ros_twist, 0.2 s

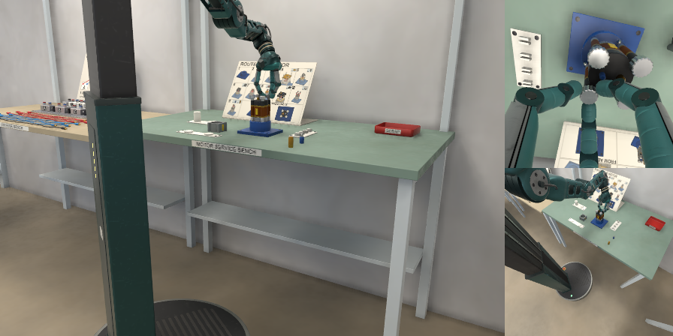R 516 291 1002, 0 0 -100, -22 98 0, 20, tips 0 -18 153, 16 9 153, -16 9 153. Base. Camera -300 -1185 1166, 43 86 -26, 89 -45 0

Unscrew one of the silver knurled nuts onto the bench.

twist: {linear: {x: 0.001, y: -0.001, z: -0.005}, angular: {x: -0.01, y: 0.00, z: 0.15}}
gripper: {position: 0.003}
thumb: {thumb_x: 0.000, thumb_y: 0.018, thumb_z: -0.009}
index: {index_x: -0.025, index_y: -0.013, index_z: -0.017}
middle: {middle_x: 0.025, middle_y: -0.017, middle_z: -0.015}
cmd_vel: {linear: {x: 0.000, y: 0.000}, angular: {z: 0.00}}
